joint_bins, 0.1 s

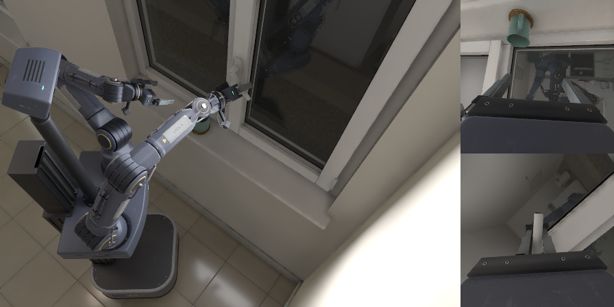R joints -45 40 4 68 -73 13 5, 577 241 1383, 76 63 -17, -49 37 -79, 19. L joints -29 -46 7 138 -64 78 72, 256 338 1245, 67 49 -55, -60 80 -1, 109. Torso joints 590. Camera 453 -619 2298, 5 53 -84, 100 -3 5

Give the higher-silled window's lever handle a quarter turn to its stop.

125 128 123 127 119 127 126 0 128 128 128 128 128 128 128 252 128
